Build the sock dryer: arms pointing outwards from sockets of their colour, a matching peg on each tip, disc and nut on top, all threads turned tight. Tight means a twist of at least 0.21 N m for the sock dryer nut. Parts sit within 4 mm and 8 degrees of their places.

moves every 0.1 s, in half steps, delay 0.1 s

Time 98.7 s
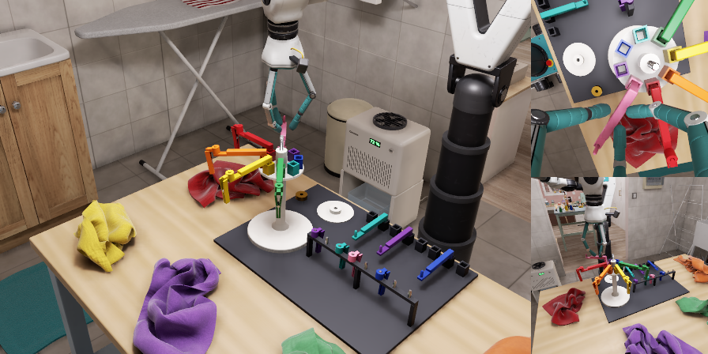C533 R514639519502600505400501508024t500479700i514509698m485509699e502551606

R590498412498514502500t500496500i506503501e509490404
R580528389498518502500e512506383
R567554380496518502500i502501500e517520379
R555572380494518502500
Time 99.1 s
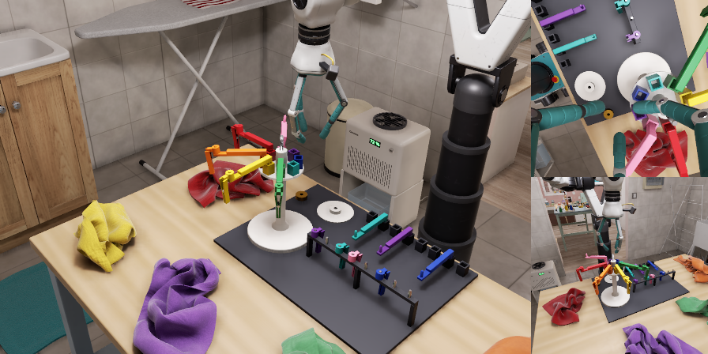C533 R527639504501600504401500516039t500473700i522513699m478513699e504548591

R549580381494518502500
R544586385494518502500
R542590389494516502500
R544592391494512502500
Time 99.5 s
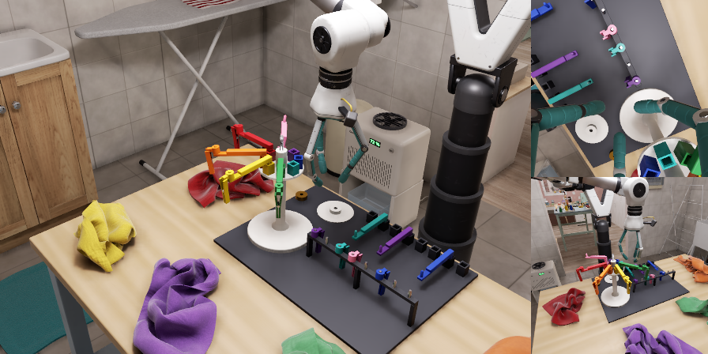C533 R536655481500600502404500528040t500473700i523513699m478513699e510557565

R543590397496508502500e549562401
R543578409e552554412
R537566424e549546425
R530550442
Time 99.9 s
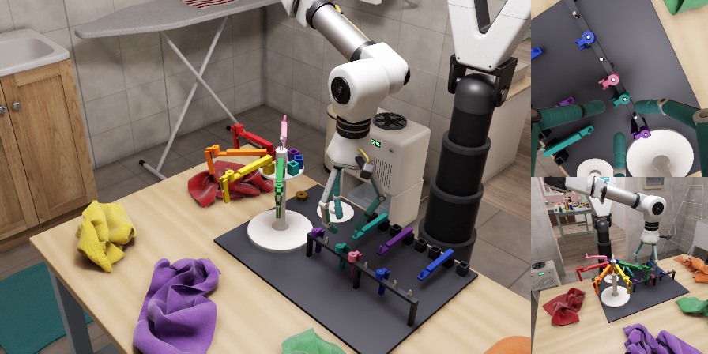C533 R543670465500600501405500531040t500473700i523513699m478513699e519567548

R523538460
R516520477
hold
R504500498498502500500
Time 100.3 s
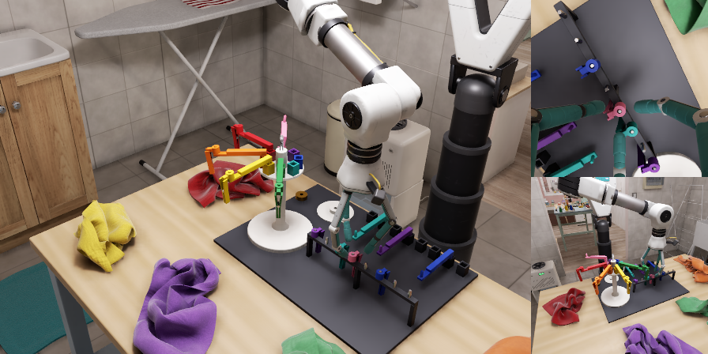C533 R545675460500600500405500531040t500473700i523513699m478513699e523571543

hold
R502498500
hold
R504504500t500506500i496497500m504498500
R504516500t500512500i491495500m509495500
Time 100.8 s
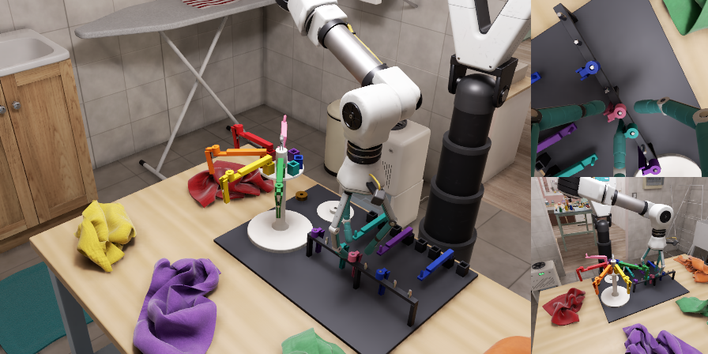C533 R545675460500600500405500532040t500474700i523513699m478513699e523571544

R502524500t500512500i490494501m509494501
R502528500t500506500i492495500m508495500
R502522500t500503500
Rt500505498i496498498m504498498
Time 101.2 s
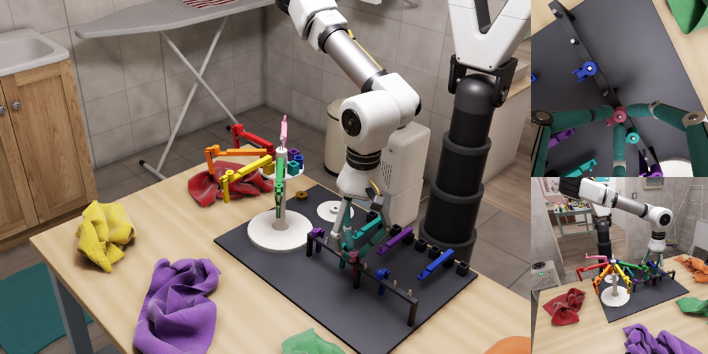C533 R545679460500600500405500532016t500486700i513507700m488507700e524574543

Rt500507498i493497498m506497498
Rt500505498i496498498m504498498
R504496500t500503500i496497499m504497499
R504492500
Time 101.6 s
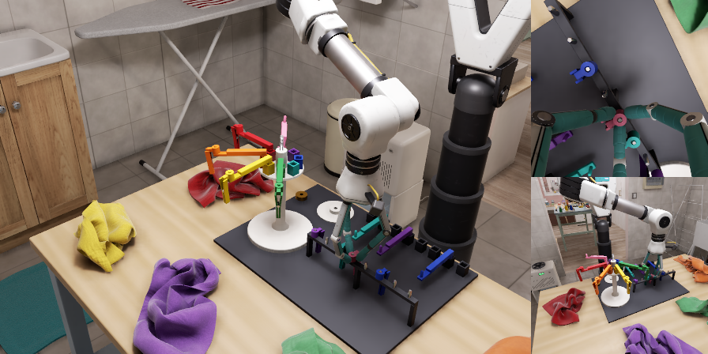C533 R545680460500600500405500532012t500488699i511507699m489507699e524574543

R504484500
R502472500
R513458513500498500500
R530446534500494500500i497498499m503498499e480462521
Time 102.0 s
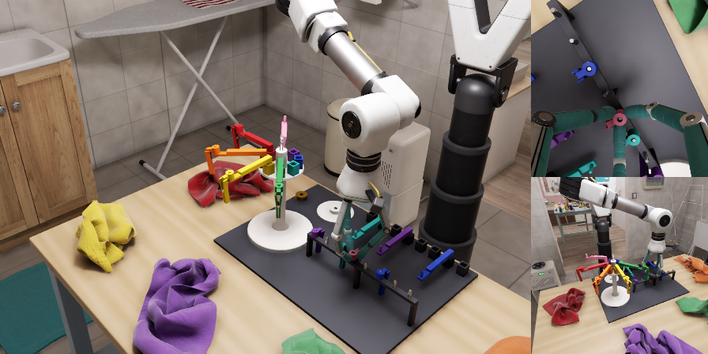C533 R545678460500600500405500532013t500488700i511506699m489506699e523573543

R539436569502480500500t500502499i498499499m502499499e467450540
R533430601504460500500i499500499m501500499
R517430626504440500500t500501499
R500434638504426498500t500502499i497498499m503498499e442446604
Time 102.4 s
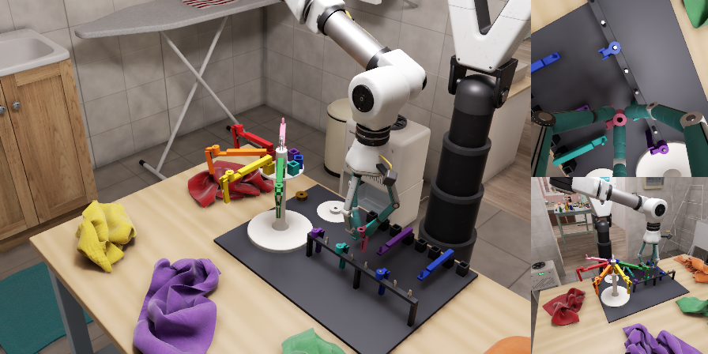C533 R551667472500600500402500517013t500488699i512507699m489507699e516563554

R484438643506420498500t500504499i494496498m506496498e443448618
R472440644506422498500e451452623
R462442640506432498500t500505499i494497498m506496498
R452442637504450498500
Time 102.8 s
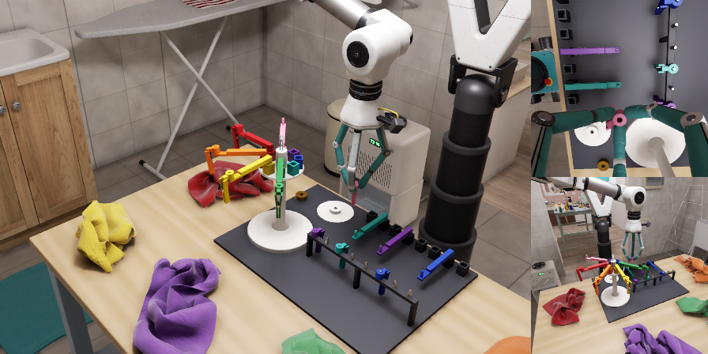C533 R548658493499600502403500478012t500488699i511506699m489507699e508556569

R440444632504470500500
R431442627e481476657
R421440621e493478656
R412440610t500504499m505497499e503484653
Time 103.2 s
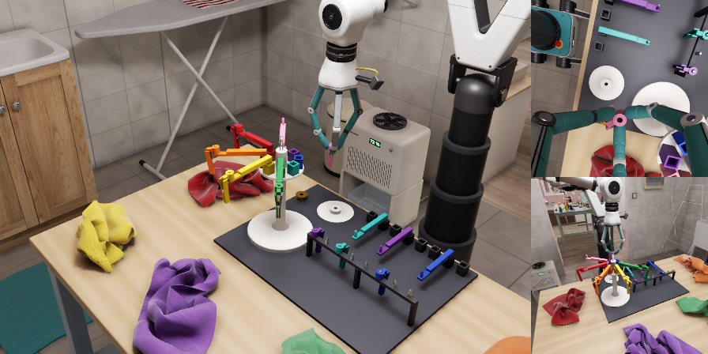C533 R538648516499600503410500456012t500489699i511507699m489507699e503551595

R411442594
R415448572t500503499i495498499
R426456549i497498499m504498498
R440464530502500500500t500502499
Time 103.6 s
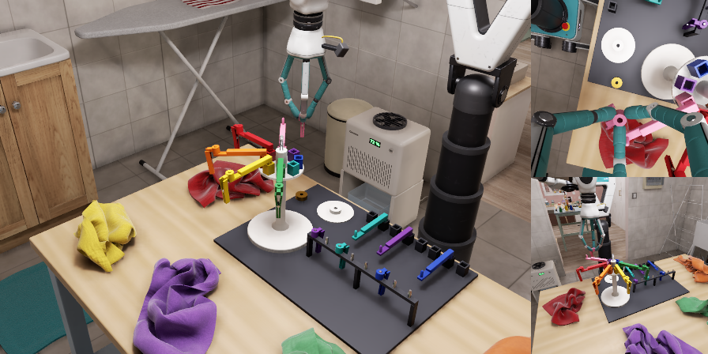C533 R522639533499600503410500456012t500489699i511507699m489507699e503550619

R459474517i498499499m503499499
hold
Rt500504499i495497498m505497498
Ri494496498m507496498
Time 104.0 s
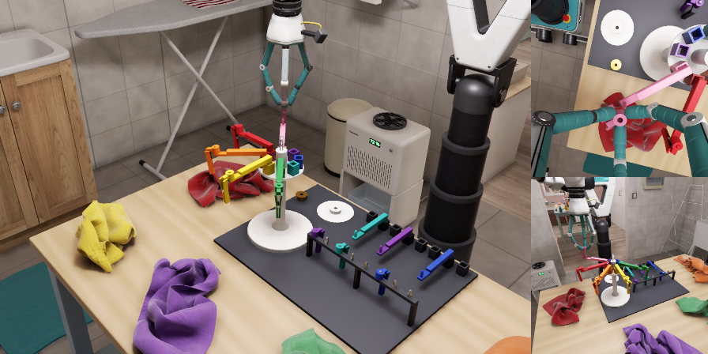C533 R514634537500600503410501456013t500489699i511507699m489507699e505550625

Rm507495497
Ri494497498
R504500500m505497498
R504510498496498500500i495498499
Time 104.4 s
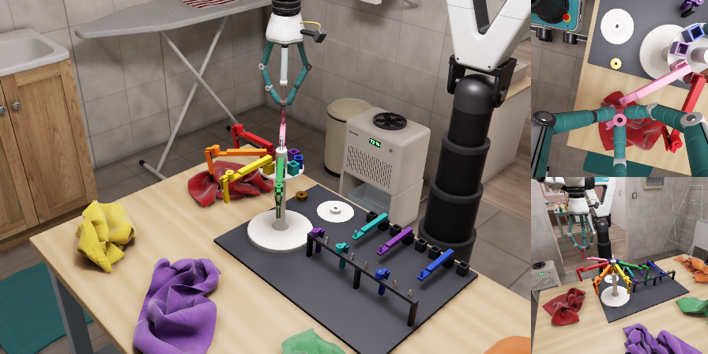C533 R513634537499600503410501456012t500489699i511507699m489506699e505550625

R504522496492496499500
R504528496492496499500
R502530496m504498499
R502526498t500503499i496498499
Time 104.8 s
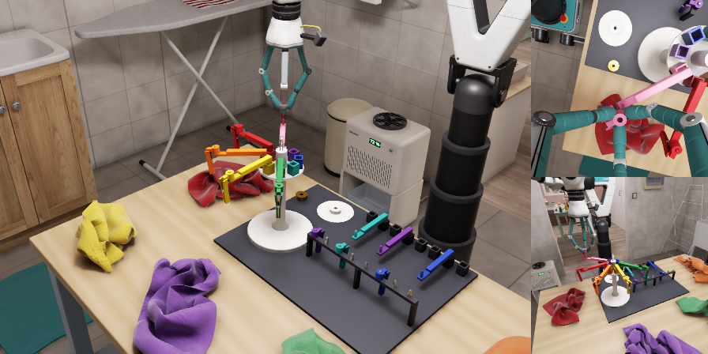C533 R513637537500600500411500454012t500489699i511507699m489507699e505552626

R502522498498500500500i497498499
R504522498496500502500t500502499i497499499m503498499
R504520500494500502500i498499499e503508520
R506516502486500501500
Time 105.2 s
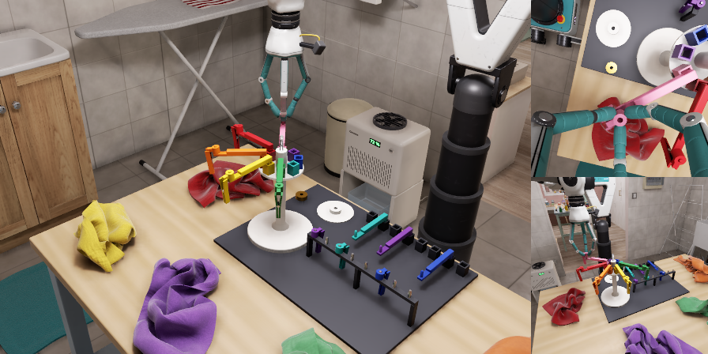C533 R513642536500600499411499454013t500489699i511507699m489507699e504554627

R504510504480500501500i496498498m505497498
R504504504482500501500t500504499i494497498m506496498
Rm507496498
hold
